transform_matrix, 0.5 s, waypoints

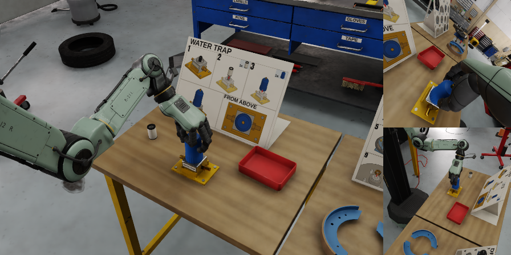R 637 32 119, 0 0 -100, 14 -99 0, 48, tips 20 22 149, 31 89 150, 8 89 150, -13 49 79. Camera 76 -555 824, 54 57 -62, 68 -73 -7
matrix: 0.991 0.137 0.005 0.637 0.137 -0.991 0.001 0.032 0.005 0.000 -1.000 0.119; gripper: 0.048; thumb: 0.020 0.022 0.149; index: 0.031 0.089 0.150; middle: 0.008 0.089 0.150; ring: -0.013 0.049 0.079

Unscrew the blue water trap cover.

matrix: 0.690 0.724 -0.004 0.636 0.724 -0.690 0.003 0.032 0.000 -0.005 -1.000 0.120; gripper: 0.032; thumb: 0.021 0.040 0.146; index: 0.029 0.080 0.149; middle: 0.008 0.081 0.148; ring: -0.013 0.049 0.074
